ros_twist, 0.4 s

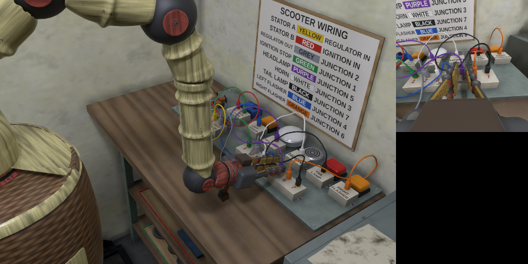R -221 -673 67, -19 -93 -30, -98 21 -4, 19. Base. Camera -707 133 806, 58 -59 -56, -71 -71 0

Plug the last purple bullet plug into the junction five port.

twist: {linear: {x: 0.004, y: 0.020, z: 0.007}, angular: {x: 0.03, y: -0.01, z: 0.00}}
gripper: {position: 0.021}
cmd_vel: {linear: {x: 0.000, y: 0.000}, angular: {z: 0.000}}
